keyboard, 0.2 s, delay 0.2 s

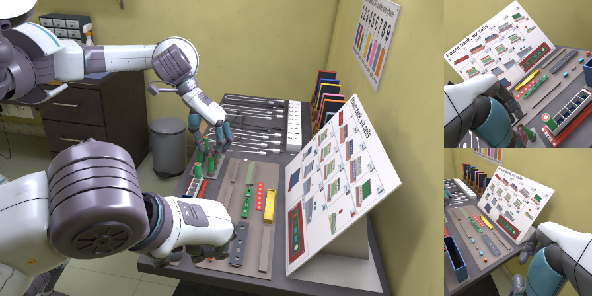R -33 409 371, -12 95 28, 93 1 36, 11, tips 24 36 133, 26 80 135, 9 54 92. L -17 482 827, 4 100 -1, -92 4 39, 24, tips 21 -36 153, 30 -80 154, 6 -80 154. Base. Camera 578, 2 50 87, 100 -4 0

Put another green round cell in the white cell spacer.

-
